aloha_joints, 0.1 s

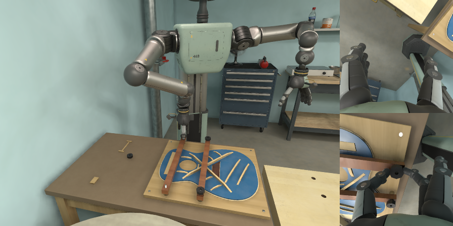R joints 73 32 -123 132 -66 -39 18, 240 -154 75, 0 -1 -100, -98 20 0, 26, tips 0 -22 144, 23 87 141, 0 21 146, -23 82 143. L joints 134 81 -137 126 -84 3 -137, 371 414 276, -1 1 -100, 0 -100 -1, 126, tips 0 76 145, 23 -74 147, 0 -74 147, -23 -74 147. Torso joints 929. Base. Camera 1226 -391 670, -90 15 -41, 17 98 -3
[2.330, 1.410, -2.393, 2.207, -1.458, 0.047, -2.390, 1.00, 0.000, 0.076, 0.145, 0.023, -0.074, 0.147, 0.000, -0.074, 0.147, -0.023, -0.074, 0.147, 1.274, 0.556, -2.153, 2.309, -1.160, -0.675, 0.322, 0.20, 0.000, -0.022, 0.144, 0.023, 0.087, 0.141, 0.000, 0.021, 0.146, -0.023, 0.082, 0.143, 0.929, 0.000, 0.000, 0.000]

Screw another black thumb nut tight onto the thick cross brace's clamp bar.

[2.330, 1.411, -2.393, 2.208, -1.459, 0.047, -2.390, 1.00, 0.000, 0.076, 0.145, 0.023, -0.074, 0.147, 0.000, -0.074, 0.147, -0.023, -0.074, 0.147, 1.266, 0.564, -2.140, 2.309, -1.170, -0.673, 0.445, 0.09, 0.000, 0.008, 0.128, 0.023, 0.086, 0.142, 0.000, -0.026, 0.116, -0.023, 0.078, 0.145, 0.929, 0.000, 0.000, 0.000]
